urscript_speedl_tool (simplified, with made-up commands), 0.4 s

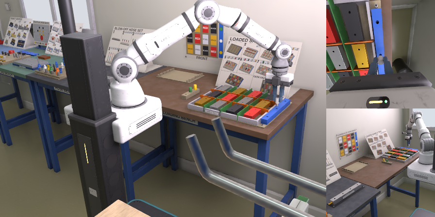R 485 592 1413, 0 100 0, 78 0 -63, 17. Base. Camera 673, -2 40 92, 100 6 0

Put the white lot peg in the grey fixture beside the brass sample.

speedl(in_tool([-0.002, -0.002, 0.029, -0.02, 0.01, 0.00]), a=5)
rq_move(255)
set_base([0.000, 0.000, 0.000])
